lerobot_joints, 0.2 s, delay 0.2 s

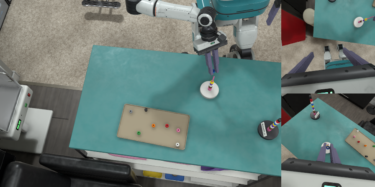R joints 113 68 -95 131 -96 77 50, 451 -232 987, 48 13 -87, 25 -97 0, 16. L joints 133 27 -91 105 -48 98 -100, 325 77 1109, 0 0 -100, 0 -100 0, 128. Torso joints 297. Base. Camera 1017 -551 2194, -39 -1 -92, 14 99 -6
{"right_j1.pos": 112.8, "right_j2.pos": 68.1, "right_j3.pos": -95.3, "right_j4.pos": 130.5, "right_j5.pos": -95.7, "right_j6.pos": 76.6, "right_j7.pos": 49.9, "right_grip.pos": 12, "left_j1.pos": 132.6, "left_j2.pos": 27.4, "left_j3.pos": -90.8, "left_j4.pos": 104.8, "left_j5.pos": -48.4, "left_j6.pos": 97.9, "left_j7.pos": -99.9, "left_grip.pos": 100, "t1.pos": 296.8, "forward.pos": 0.0, "left.pos": 0.0, "turn_left.pos": 0.0}

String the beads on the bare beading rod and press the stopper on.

{"right_j1.pos": 111.5, "right_j2.pos": 66.0, "right_j3.pos": -95.6, "right_j4.pos": 127.8, "right_j5.pos": -96.8, "right_j6.pos": 75.5, "right_j7.pos": 49.4, "right_grip.pos": 0, "left_j1.pos": 132.6, "left_j2.pos": 27.4, "left_j3.pos": -90.8, "left_j4.pos": 104.8, "left_j5.pos": -48.4, "left_j6.pos": 97.9, "left_j7.pos": -99.9, "left_grip.pos": 100, "t1.pos": 296.8, "forward.pos": 0.0, "left.pos": 0.0, "turn_left.pos": 0.0}
